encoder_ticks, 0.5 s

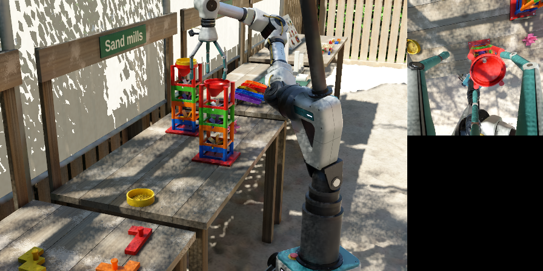R joints 53 135 -18 103 -49 106 -7, 291 -464 390, 0 0 -100, -100 -7 0, 140, tips 0 -77 200, 66 38 201, -66 38 201. Torso joints 173. Base. Camera 1251 1479 903, -41 -85 -34, -90 44 0
2646,3579,1844,3223,1489,3258,1967,140,0,-77,200,66,38,201,-66,38,201,173,0,0,2048

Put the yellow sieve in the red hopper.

2410,3559,1960,3182,1503,3132,1997,134,0,-76,199,64,37,200,-64,37,200,173,0,0,2048
